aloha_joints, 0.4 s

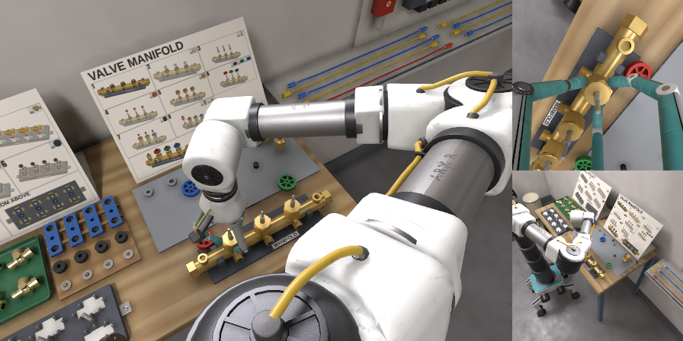R joints 67 68 -90 123 -109 77 -133, 339 -246 69, 0 0 -100, 99 17 0, 33, tips 0 -23 200, 19 11 200, -21 12 199. Torso joints 512. Base. Camera 10 -193 769, 55 -20 -81, -38 -92 -3
[1.173, 1.195, -1.578, 2.146, -1.911, 1.339, -2.322, 0.19, 0.000, -0.023, 0.200, 0.019, 0.011, 0.200, -0.021, 0.012, 0.199, 0.512, 0.000, 0.000, 0.000]

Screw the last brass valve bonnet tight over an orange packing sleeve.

[1.143, 1.194, -1.544, 2.143, -1.914, 1.349, -1.936, 0.09, 0.000, -0.002, 0.192, -0.006, -0.004, 0.189, 0.005, -0.003, 0.189, 0.512, 0.000, 0.000, 0.000]
